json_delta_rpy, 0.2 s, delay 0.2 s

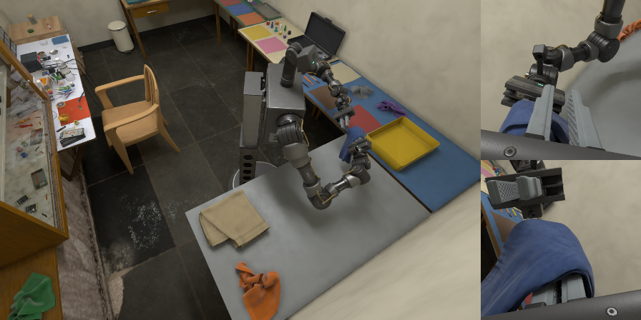R 506 -52 1031, 11 99 7, 56 -12 82, 4. L 430 -17 1049, -12 -99 -1, -64 8 -76, 16. Base. Camera -115 -977 2038, -3 56 -83, 100 7 1

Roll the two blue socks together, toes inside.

{}
